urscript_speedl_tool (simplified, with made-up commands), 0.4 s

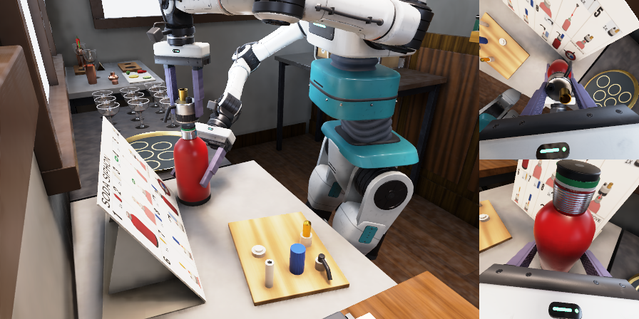R -148 479 854, -43 59 -69, -85 0 53, 93. L -140 286 865, 0 100 0, -93 0 38, 59. Base. Camera 1295, -1 45 90, 100 2 0

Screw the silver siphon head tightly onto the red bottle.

right: speedl(in_tool([0.000, 0.000, 0.000, 0.00, 0.00, 0.00]), a=5)
right: rq_move(90)
left: speedl(in_tool([-0.004, 0.001, 0.046, 0.00, 0.00, 0.00]), a=5)
left: rq_move(157)
set_base([0.000, 0.000, 0.000])
